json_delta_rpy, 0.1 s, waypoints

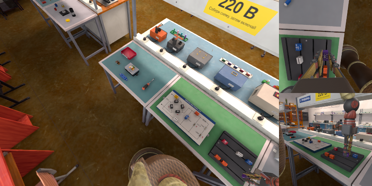R 513 -284 111, 0 0 -100, -97 -25 0, 19. Base. Camera 14 238 1055, 26 38 -89, 82 -57 0

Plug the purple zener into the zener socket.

{"arm": {"position": {"x": 1.9, "y": 48.1, "z": 4.5}, "rotation": {"roll": 0.3, "pitch": 0.3, "yaw": 9.4}, "grip": 0.00}, "base": {"forward": -0.3, "left": 0.1, "turn_left": 0.0}}
